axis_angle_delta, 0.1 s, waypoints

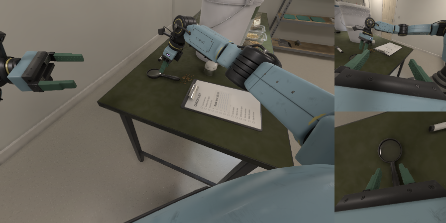R 669 -233 62, 29 30 -91, 72 -70 0, 49. L 506 96 212, -16 -98 -10, -98 17 -10, 110. Camera 94 -28 418, 62 -24 -75, -36 -93 0

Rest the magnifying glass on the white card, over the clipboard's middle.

right position: 0.1 0.1 -0.1; rotation: -0.23 -0.16 0.96 0.6; gripper: 4.6
left position: 0.0 0.0 0.1
